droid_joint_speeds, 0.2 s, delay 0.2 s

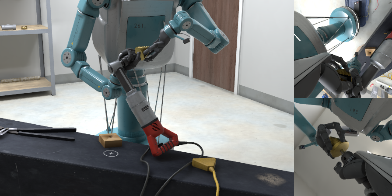R joints 2 20 -22 93 10 83 -20, 425 -177 814, 86 18 48, -50 13 86, 0, tips 40 58 106, 20 39 81, 5 37 79. L joints 60 14 -59 113 -98 79 31, 376 -113 797, 13 -93 -36, 79 -12 60, 37, tips 16 -19 124, 31 -59 121, 4 -84 126. Torso joints 142. Camera 1961 -900 1101, -86 43 -27, 45 89 0

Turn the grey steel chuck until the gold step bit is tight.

[0.00, 0.00, 0.00, 0.00, 0.00, 0.00, 0.00, 1.00, 0.000, 0.000, 0.000, 0.000, 0.000, 0.000, 0.000, 0.000, 0.000, 0.05, -0.01, -0.05, 0.03, -0.08, 0.03, -0.02, 0.84, 0.001, -0.025, -0.024, -0.004, 0.049, -0.031, 0.003, 0.036, -0.011, 0.000]
